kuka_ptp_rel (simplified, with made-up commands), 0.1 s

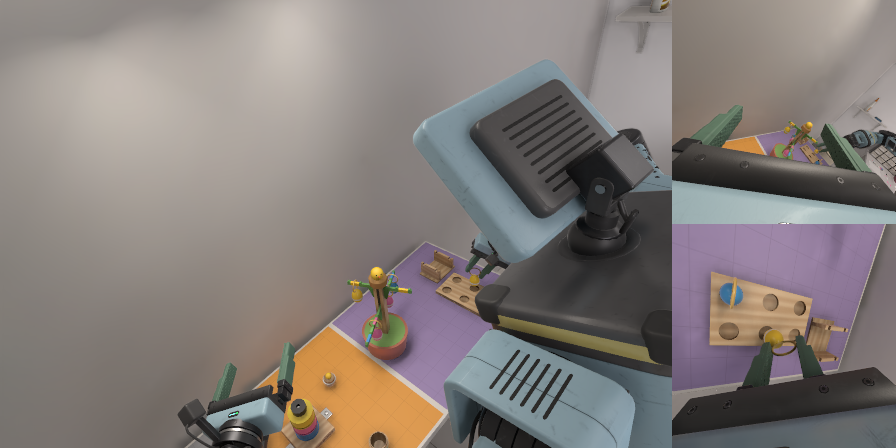R joints 111 68 -119 131 -135 50 -37, 421 -266 85, 41 19 -89, 80 39 45, 33. L joints 14 50 45 116 -62 65 -20, 428 419 397, 70 -71 -7, -65 -68 34, 110. Torso joints 441. Base. Camera -16 535 951, 65 -49 -58, -68 -72 -16

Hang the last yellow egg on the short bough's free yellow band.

R: PTP_REL {A1 3.69, A2 -1.16, A3 0.09, A4 1.10, A5 3.17, A6 3.13, A7 4.00}
R: GRIP(31.5)
L: PTP_REL {A1 0.15, A2 0.18, A3 0.14, A4 0.03, A5 0.11, A6 -0.02, A7 0.17}
SET_torso({t1 -1.3})
